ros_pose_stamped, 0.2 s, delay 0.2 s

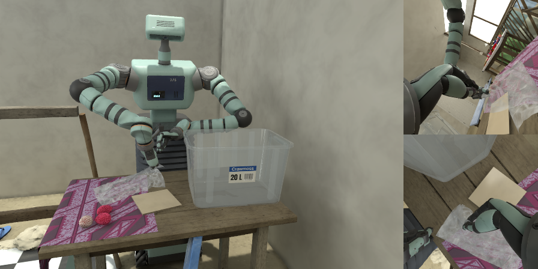R 451 -102 710, -81 6 -58, 58 22 -78, 0, tips 12 35 105, 14 45 106, 5 37 53. L 394 -66 751, 61 -38 -70, -37 64 -67, 0, tips 11 -38 104, 18 -43 106, 3 -42 105. Camera 1529 -192 1109, -93 26 -24, 26 97 2
right_pose: {position: {x: 0.4505, y: -0.1018, z: 0.7104}, orientation: {x: -0.564, y: -0.687, z: 0.263, w: 0.375}}
right_gripper: {position: 0.0000}
right_thumb: {thumb_x: 0.0125, thumb_y: 0.0349, thumb_z: 0.1051}
right_index: {index_x: 0.0140, index_y: 0.0445, index_z: 0.1058}
right_middle: {middle_x: 0.0053, middle_y: 0.0375, middle_z: 0.0531}
left_pose: {position: {x: 0.3939, y: -0.0661, z: 0.7513}, orientation: {x: -0.297, y: 0.872, z: -0.300, w: 0.249}}
left_gripper: {position: 0.0000}
left_thumb: {thumb_x: 0.0113, thumb_y: -0.0377, thumb_z: 0.1040}
left_index: {index_x: 0.0184, index_y: -0.0426, index_z: 0.1055}
left_middle: {middle_x: 0.0033, middle_y: -0.0423, middle_z: 0.1054}

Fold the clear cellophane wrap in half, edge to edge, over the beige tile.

right_pose: {position: {x: 0.4510, y: -0.1012, z: 0.7109}, orientation: {x: -0.597, y: -0.668, z: 0.269, w: 0.353}}
right_thumb: {thumb_x: 0.0136, thumb_y: 0.0453, thumb_z: 0.1014}
right_index: {index_x: 0.0156, index_y: 0.0342, index_z: 0.1019}
right_middle: {middle_x: 0.0053, middle_y: 0.0370, middle_z: 0.0535}
left_pose: {position: {x: 0.3808, y: -0.0498, z: 0.7677}, orientation: {x: -0.296, y: 0.877, z: -0.287, w: 0.245}}
left_thumb: {thumb_x: 0.0123, thumb_y: -0.0395, thumb_z: 0.1030}
left_index: {index_x: 0.0177, index_y: -0.0398, index_z: 0.1044}
left_middle: {middle_x: 0.0034, middle_y: -0.0411, middle_z: 0.1045}
